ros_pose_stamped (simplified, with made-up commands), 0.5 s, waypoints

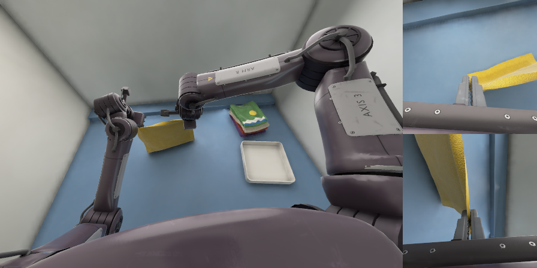R 563 -15 223, 56 6 -83, 83 0 56, 3. L 564 207 226, 44 0 -90, -25 -96 -12, 3. Base. Camera 129 -11 688, 59 -9 -81, -16 -99 0
right_pose: {position: {x: 0.5633, y: -0.0148, z: 0.2235}, orientation: {x: 0.670, y: 0.681, z: 0.228, w: 0.188}}
right_gripper: {position: 0.0033}
left_pose: {position: {x: 0.5637, y: 0.2071, z: 0.2257}, orientation: {x: -0.965, y: 0.138, z: -0.222, w: 0.031}}
left_gripper: {position: 0.0033}
base: {forward: 0.0000, left: 0.0000, turn_left: 0.000}

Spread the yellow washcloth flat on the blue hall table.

right_pose: {position: {x: 0.5235, y: -0.0183, z: 0.1873}, orientation: {x: 0.672, y: 0.677, z: 0.231, w: 0.194}}
right_gripper: {position: 0.0041}
left_pose: {position: {x: 0.5245, y: 0.2086, z: 0.1896}, orientation: {x: -0.969, y: 0.137, z: -0.204, w: 0.032}}
left_gripper: {position: 0.0039}
base: {forward: 0.0001, left: 0.0001, turn_left: 0.000}
